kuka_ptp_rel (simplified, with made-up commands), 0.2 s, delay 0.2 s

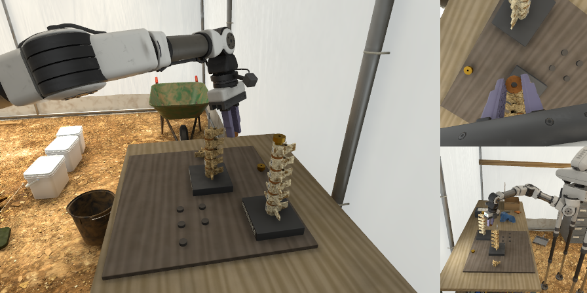R joints 62 108 -97 75 -83 88 91, 804 -288 211, 5 -21 -98, -98 -20 -1, 24. Torso joints 678. Base. Camera 293 -732 502, 64 62 -45, 70 -72 0

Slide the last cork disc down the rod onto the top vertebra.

PTP_REL {A1 1.13, A2 1.42, A3 2.60, A4 3.24, A5 1.12, A6 0.29, A7 -5.60}
GRIP(0.5)
